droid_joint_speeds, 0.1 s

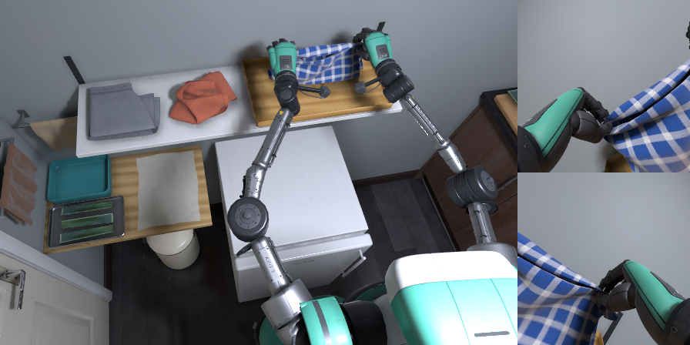R joints 83 21 -59 59 13 -33 51, 786 -123 586, 80 8 -59, 59 6 81, 1, tips 16 40 124, 21 56 125, 4 55 125, -13 51 122, -28 52 109. L joints 96 23 -84 57 18 -29 70, 788 107 584, 79 -10 -60, -60 7 -80, 0, tips 17 -34 124, 22 -49 125, 4 -50 126, -12 -47 121, -28 -49 109. Torso joints 452. Base. Camera -1 372 1360, 45 -13 -88, -19 -98 4

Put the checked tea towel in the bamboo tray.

[-0.06, 0.19, -0.03, 0.34, 0.30, -0.25, -0.13, 1.00, 0.000, 0.000, 0.000, 0.000, 0.000, 0.000, 0.000, 0.000, 0.000, 0.000, 0.000, 0.000, 0.000, 0.000, 0.000, 0.04, 0.15, -0.08, 0.29, 0.36, -0.18, -0.22, 1.00, 0.000, 0.000, 0.000, 0.000, 0.000, 0.000, 0.000, 0.000, 0.000, 0.000, 0.000, 0.000, 0.000, 0.000, 0.000, 0.000, 0.000, 0.000, 0.00]
